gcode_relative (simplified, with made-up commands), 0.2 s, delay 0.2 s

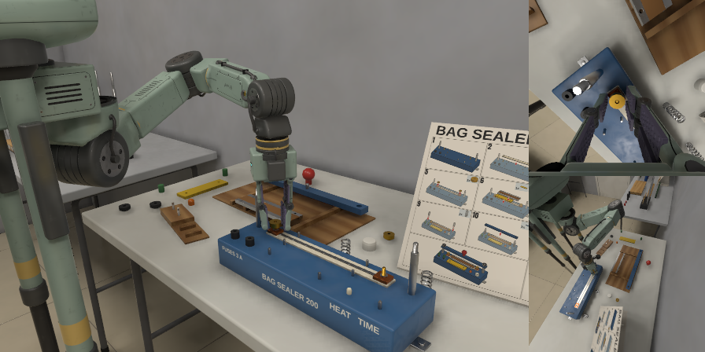R 485 -233 93, 0 0 -100, 82 -57 0, 29. Base. Camera -53 -796 462, 64 70 -33, 73 -68 -4

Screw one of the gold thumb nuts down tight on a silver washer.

G91 G1 X0.0 Y0.0 Z0.0 A-0.2 B0.2 C23.9 S29.3
